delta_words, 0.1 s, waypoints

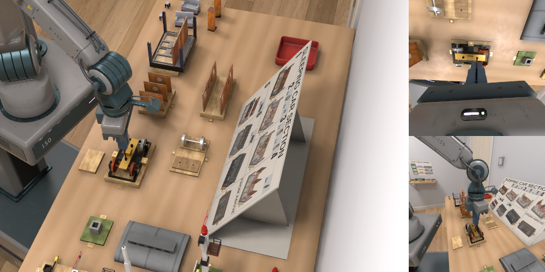R -202 1079 873, 0 100 0, -12 0 -99, 2. Camera 1190, -1 77 64, 100 1 0

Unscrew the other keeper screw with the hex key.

R down 5 ccw 1 close 2
